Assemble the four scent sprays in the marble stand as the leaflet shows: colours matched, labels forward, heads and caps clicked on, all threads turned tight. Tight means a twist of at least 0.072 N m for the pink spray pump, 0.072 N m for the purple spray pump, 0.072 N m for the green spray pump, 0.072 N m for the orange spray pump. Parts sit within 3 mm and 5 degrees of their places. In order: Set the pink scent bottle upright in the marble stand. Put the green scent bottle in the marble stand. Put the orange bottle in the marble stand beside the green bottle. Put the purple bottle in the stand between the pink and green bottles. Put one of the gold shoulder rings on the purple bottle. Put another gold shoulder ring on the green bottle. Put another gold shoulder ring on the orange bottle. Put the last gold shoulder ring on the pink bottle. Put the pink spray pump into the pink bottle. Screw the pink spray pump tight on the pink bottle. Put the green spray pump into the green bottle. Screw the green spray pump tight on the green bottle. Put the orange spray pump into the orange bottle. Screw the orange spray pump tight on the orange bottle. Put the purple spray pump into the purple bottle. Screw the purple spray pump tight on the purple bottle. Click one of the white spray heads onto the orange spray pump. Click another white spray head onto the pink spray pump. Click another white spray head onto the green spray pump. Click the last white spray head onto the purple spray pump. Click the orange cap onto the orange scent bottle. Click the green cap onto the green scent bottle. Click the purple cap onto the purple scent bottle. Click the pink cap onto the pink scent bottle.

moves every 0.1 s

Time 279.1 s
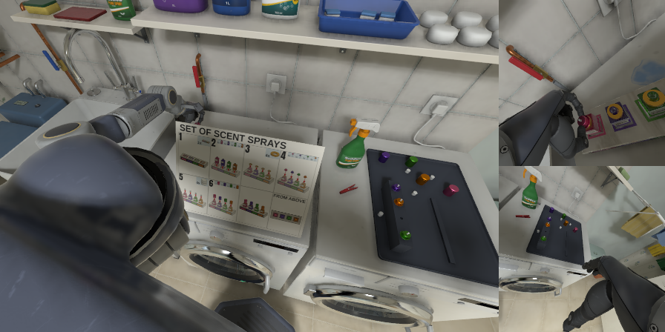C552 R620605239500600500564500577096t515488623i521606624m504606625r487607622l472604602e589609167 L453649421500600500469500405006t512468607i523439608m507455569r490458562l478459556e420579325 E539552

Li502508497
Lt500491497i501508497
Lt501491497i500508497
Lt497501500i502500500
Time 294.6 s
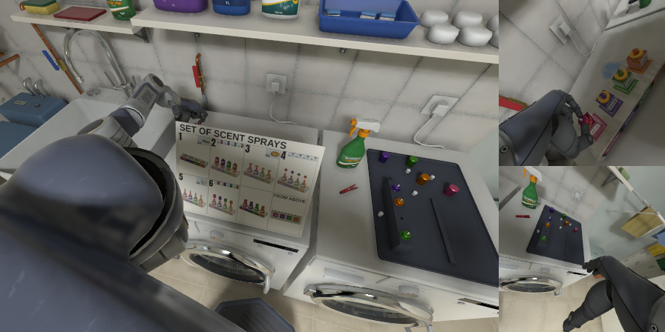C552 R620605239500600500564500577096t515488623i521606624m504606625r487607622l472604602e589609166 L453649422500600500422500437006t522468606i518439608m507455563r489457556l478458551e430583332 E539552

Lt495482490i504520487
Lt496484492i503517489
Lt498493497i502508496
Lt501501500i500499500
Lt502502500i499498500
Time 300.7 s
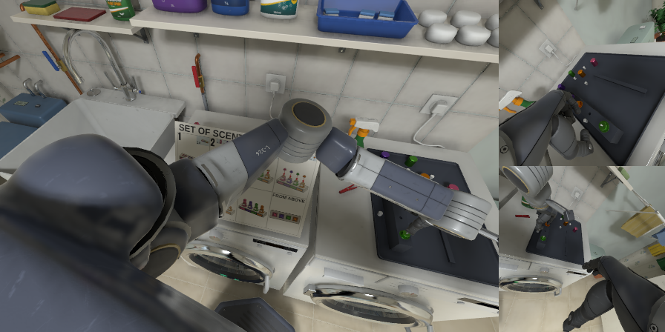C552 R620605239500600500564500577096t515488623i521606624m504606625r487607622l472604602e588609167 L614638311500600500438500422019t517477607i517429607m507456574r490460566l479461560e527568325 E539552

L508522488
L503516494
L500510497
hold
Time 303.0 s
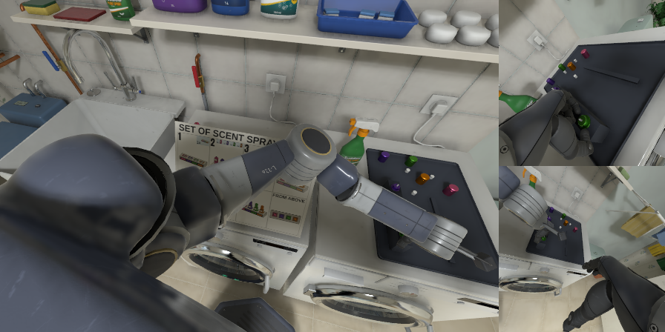C552 R620605239500600500564500577096t515488623i521606624m504606625r487607622l472604602e588609167 L616654309500600500438500421019t517477607i517429607m507456574r490460566l479461560e530577319 E539552

hold
hold
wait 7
L500499499
hold
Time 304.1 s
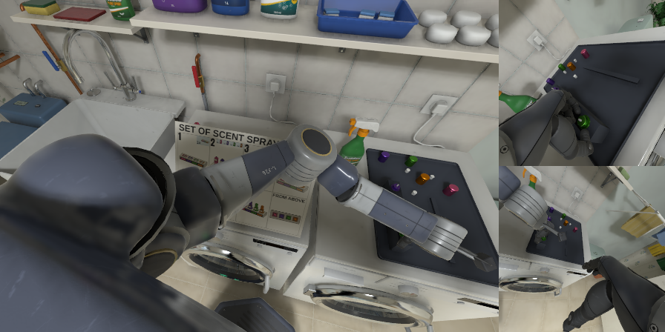C552 R620605239500600500564500577096t515488623i521606624m504606625r487607622l472604602e588609167 L616654309500600500438500421019t517477607i517429607m507456574r490460566l479461560e530578318 E539552

hold
hold
Lt500495500i500505501
hold
Li500505500
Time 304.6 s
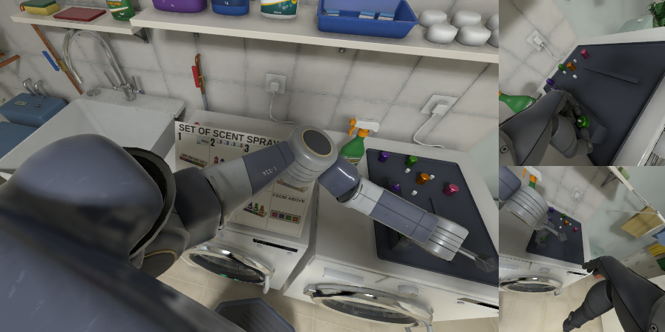C552 R620605239500600500564500577096t515488623i521606624m504606625r487607622l472604602e588609167 L616654309500600500438500421014t517474607i517433608m507456574r490460566l479461560e530578318 E539552

Li501505500
Li501505500
Lt501498500i501505500
Lt500497500
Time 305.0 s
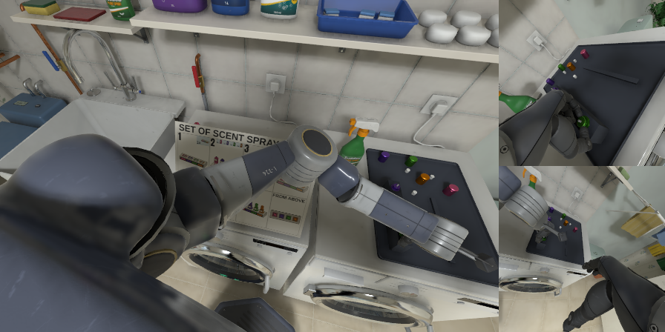C552 R620605239500600500564500577096t515488623i521606624m504606625r487607622l472604602e588609167 L616654309500600500438500421010t517472607i518438608m507456574r490460566l479461560e530578318 E539552

Lt500499499i500502499
Lt500497498i500504497m500500498r500499498l500499498
Lt501495497i501507496m500500497r500500497l501500497
Lm500500497l501500497
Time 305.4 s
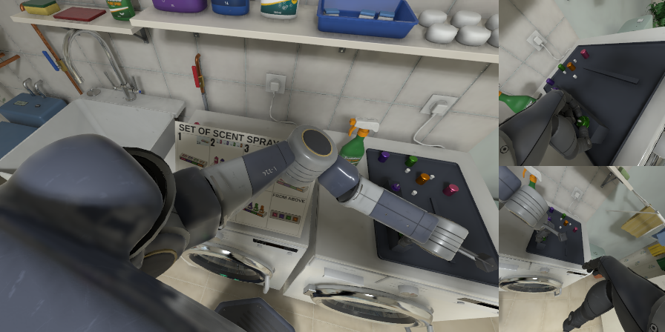C552 R620605239500600500564500577096t515488623i521606624m504606625r487607622l472604602e588609167 L616654309500600500438500421009t517470606i518437608m507456572r490460564l479461558e530578318 E539552

Lt501495498i502508496m500500497r500500497l501500497
L498497500t500495498m500500497r500500497
L498493500m500500497l500500498
L499486500m500500497r500500497l500500498
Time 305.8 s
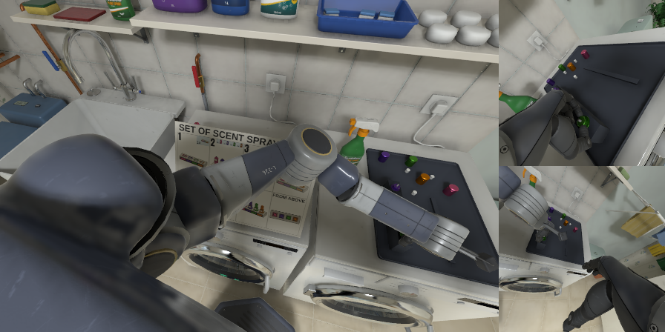C552 R620605239500600500564500577096t515488623i521606624m504606625r487607622l472604602e588609167 L616653309500600500438500421008t517470606i518437609m507456568r490460561l479461555e530577319 E539552

L499477500
L498468500500499500500m500500497r500499497l500499498
L497460501e500479507
L492456509500497500500i501509496m500500497r500499498l500499498e496474512
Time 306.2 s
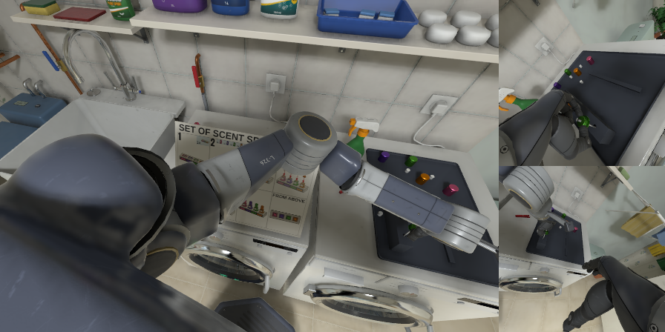C552 R620605239500600500564500577096t515488623i521606624m504606625r487607622l472604602e588609167 L616640309500600500439500421008t517470606i518437609m507456565r490460558l478460553e529571322 E539552

L485457520500493500500
L478463529500490500500
L474470535500488501500m500499499r500499499l500499499
L472476539500486501500e480487519
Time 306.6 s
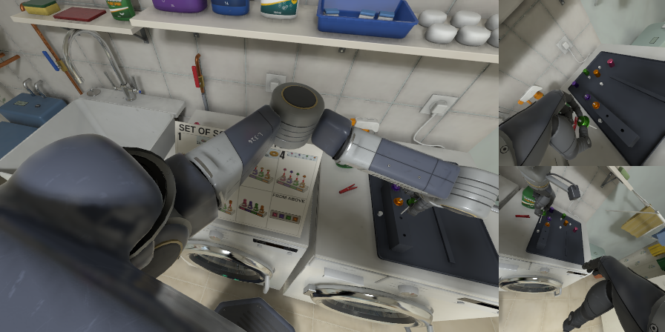C552 R620605239500600500564500577096t515488623i521606624m504606625r487607622l472604602e588609167 L608624321500600500450500413008t517470606i518437609m507456563r490459557l478459551e523562330 E539552

L470480540500485500500e480488518
L468484540500485500500t501496498r499498499e477490519
L466487539500485500500e476493517
L464489538500484500500e474494516
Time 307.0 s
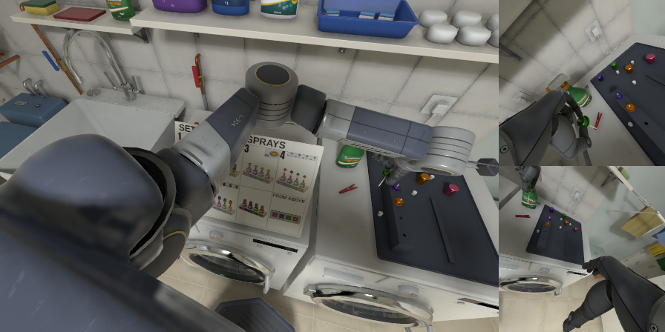C552 R620605239500600500564500577096t515488623i521606624m504606625r487607622l472604602e588609167 L595617338501600500471500404009t517470606i518437609m507455563r490457556l478458551e512558339 E539552

L462492537500484501500e473496515
L460494536500484501500e474496513
L459496535500484500500e474497512
L458499534500484500500e473499511
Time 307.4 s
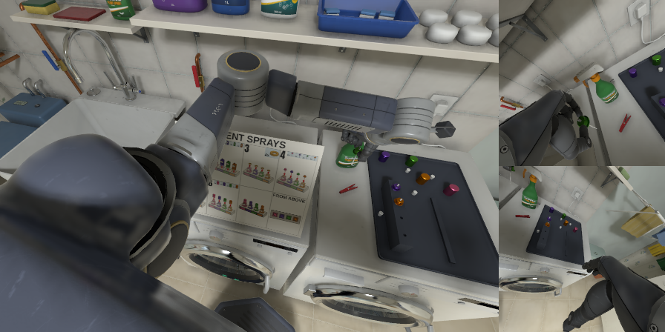C552 R620605238500600500564500577096t515488623i521606624m504606625r487607622l472604602e588609166 L578614354500600500496500400009t518470606i518437609m507455563r489457556l478458551e500556345 E539552

L457500533500484500500
L457502532500484500500
L456503531500483501500e472503507
L455503530500483501500e473500505
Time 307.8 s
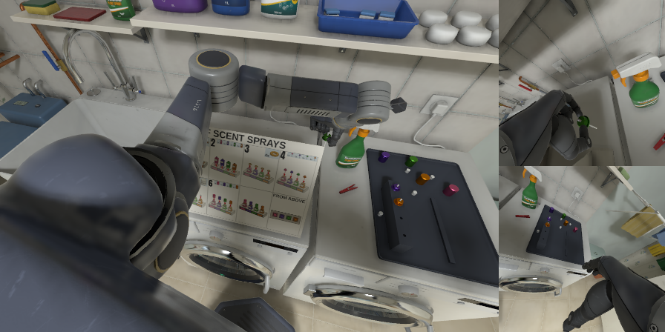C552 R620605238500600500564500577096t515488623i521606624m504606625r487607622l472604602e588610166 L560615369500600500521500402009t518470606i518437609m507455563r489457556l478458551e487557349 E539552

L455503528500483500500e473499504
L454504527500483500500
L453503526500483500500
L452504524500483500500e474503501
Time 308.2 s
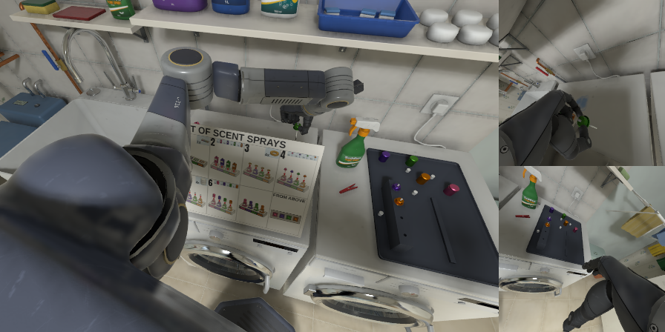C552 R620605238500600500564500577096t515488623i521606624m504606625r487607622l472604602e589609166 L540616381500600500545500411009t518470606i518437609m507455563r489457556l478458551e474557351 E539552

L452505522501482500500e475501500
L451506521500482501500e477502499
L451505519500482501500e478504498
L452505517500482500500e477505497
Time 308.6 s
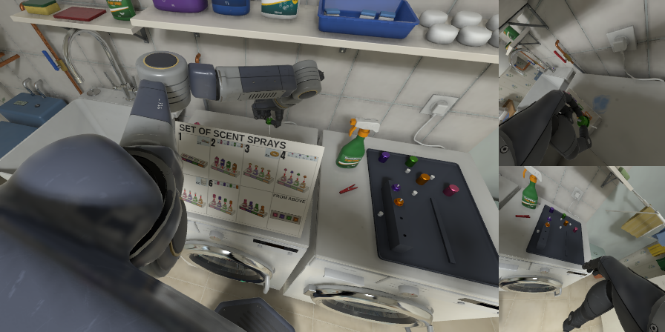C552 R620605238500600500564500577096t515488623i521606624m504606625r487607622l472604602e588609166 L519619391500600500568500426009t518470606i518437609m507455563r489457556l478458551e463559350 E539552

L452506515500482500500t500496499i502509495e477504496
L451506514500482500500e480504496
L451507514500482500500e480505495
L453509513500483500500e483508495
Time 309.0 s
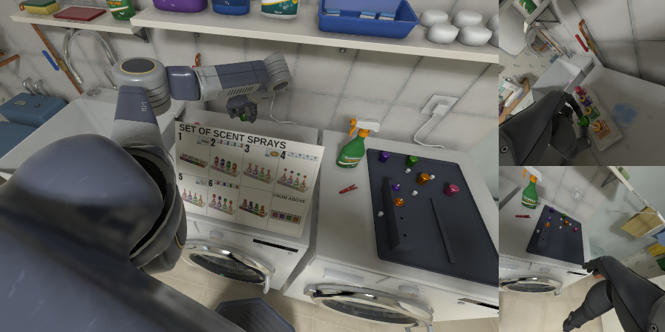C552 R620605238500600500564500577096t515488623i521606624m504606625r487607622l472604602e588609166 L498622398500600500585500448009t517470607i519438609m507455563r489457556l478458551e452561348 E539552

L457512512500484500500e487507496
L464513510501486501500
L472513507501490501500
L482511504500493500500
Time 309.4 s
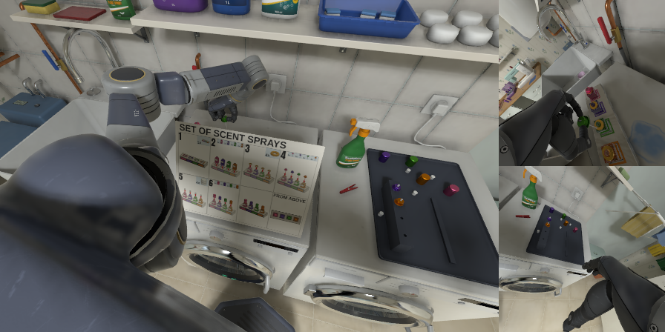C552 R620605239500600500564500577096t515488623i521606624m504606625r487607622l472604602e589609166 L482628403500600500594500466009t517470607i519438609m507455563r489457556l478458551e447564346 E539552

L491509501
L497506500
hold
hold
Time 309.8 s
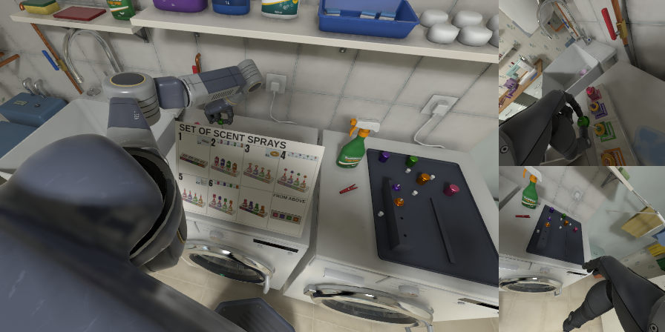C552 R620605238500600500564500577096t515488623i521606624m504606625r487607622l472604602e589609166 L480631404500600500595500469009t517470607i519438609m507455563r489457556l478458551e447566346 E539552

Li501509494
hold
hold
hold
L501499498
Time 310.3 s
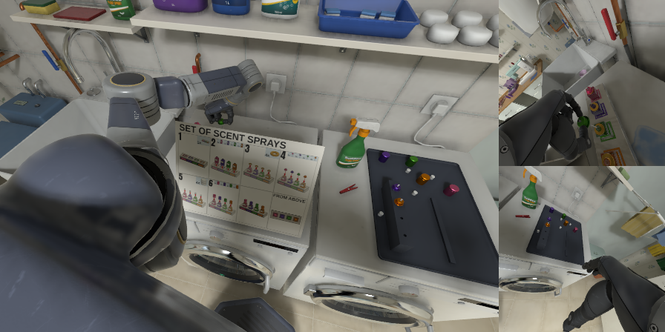C552 R620605239500600500564500577096t515488623i521606624m504606625r487607622l472604602e589609166 L480631404500600500595500469009t517470607i518438609m507455563r489457556l478458551e447566346 E539552

hold
hold
hold
Le503493502
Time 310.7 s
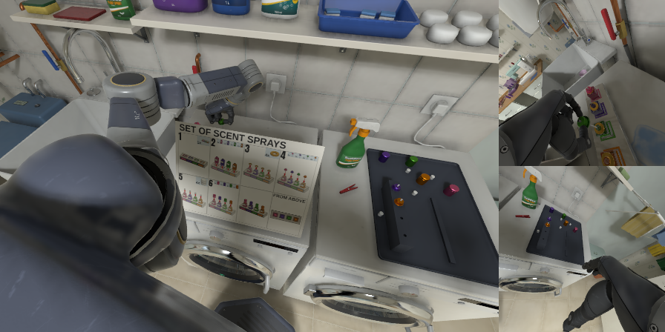C552 R620605239500600500564500577096t515488623i521606624m504606625r487607622l472604602e589609166 L481631404500600500595500469009t517470607i518438609m507455563r489457556l478458551e447566346 E539552

Le503483502
Le506477504
Le508475503
Le510477503
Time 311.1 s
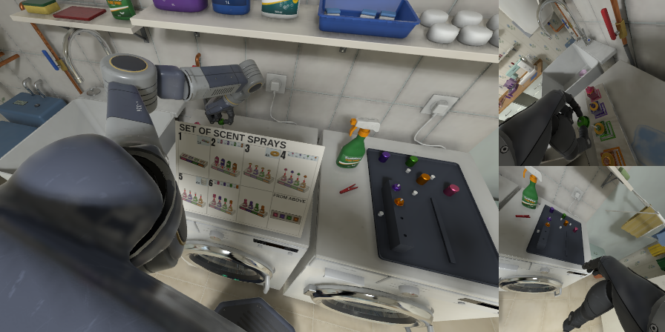C552 R620605239500600500564500577096t515488623i521606624m504606625r487607622l472604602e589609166 L481631404500600500595500469009t517470607i518438609m507455563r489457556l478458551e449557347 E539552

L500498499e509481502
Le503492500
hold
hold
